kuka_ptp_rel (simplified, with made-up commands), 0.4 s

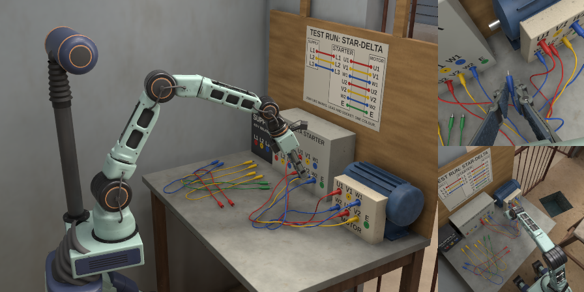R joints -10 25 -17 88 11 41 -7, 675 -35 160, 47 -3 -88, -7 -100 0, 12. Torso joints 213. Base. Camera -121 -1508 949, 29 87 -38, 95 -32 -1

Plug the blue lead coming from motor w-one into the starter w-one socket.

PTP_REL {A1 -0.92, A2 4.34, A3 5.48, A4 -4.79, A5 1.41, A6 -0.78, A7 -5.07}
GRIP(0.0)
